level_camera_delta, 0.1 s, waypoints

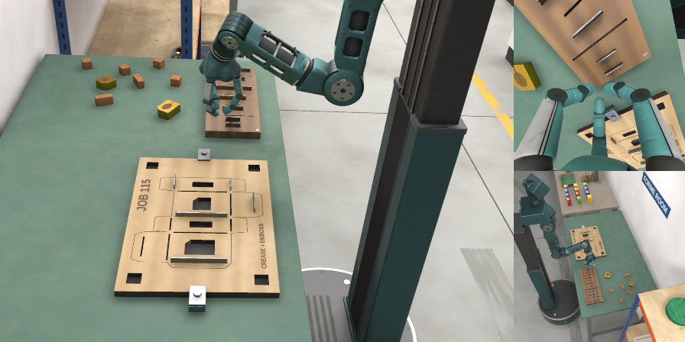R -47 774 1317, 0 100 -1, 47 -1 -88, 17, tips 0 -16 153, 15 8 152, -14 8 152. Base. Camera 853, 4 59 81, 100 -6 0

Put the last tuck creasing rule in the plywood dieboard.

R522499550501532499499t500500500i500500501m500500500 B500500500
